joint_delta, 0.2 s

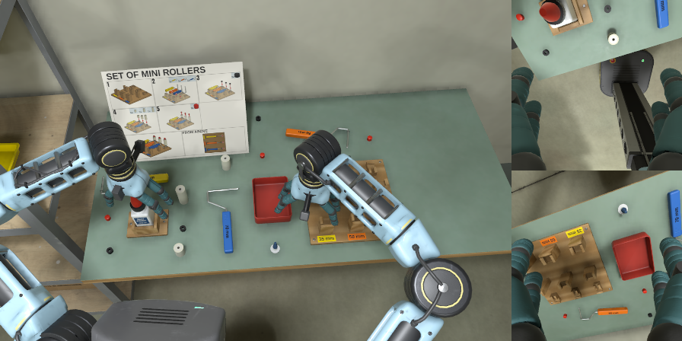R joints 113 33 -95 90 -71 98 147, 485 -127 1119, 0 0 -100, 0 100 0, 112, tips 19 -66 131, 19 66 131, -19 66 131, -19 -66 131. L joints 137 61 -113 114 117 -98 140, 400 253 1136, 0 0 -100, 0 -100 0, 112, tips 19 66 131, 19 -66 131, -19 -66 131, -19 66 131. Torso joints 708. Base. Camera 16 -143 1992, 52 15 -84, 25 -97 -2

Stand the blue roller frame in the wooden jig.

R499499500498500500499500t500501500i500499500m500499500r500501500 L500501500499501499499500t500499500i500501500m500501500r500499500
